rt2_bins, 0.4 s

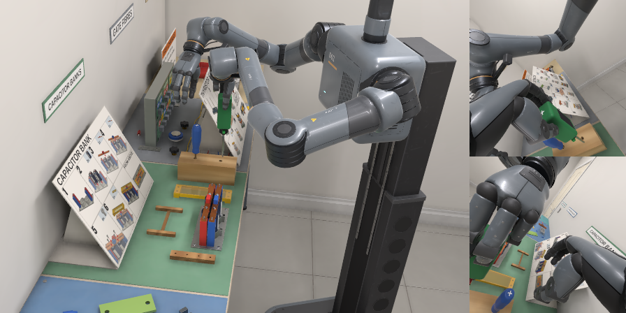R 501 -267 300, 11 18 -98, 56 80 21, 59, tips 17 9 124, 27 84 125, 6 84 125, -13 40 66. L 390 -216 304, -4 -13 -99, 24 96 -14, 36, tips 16 -20 123, 26 -72 125, 6 -72 125, -14 -43 56. Base. Camera 799 1282 1056, -25 -82 -52, -97 25 6

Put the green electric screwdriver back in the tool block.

0 128 128 128 128 128 128 98 128 128 128 128 128 128 128 128 128 128 128 128 122 110 114 129 128 110 201 128 128 128 128 128 128 128 128 128 128 128 128 128 128 128
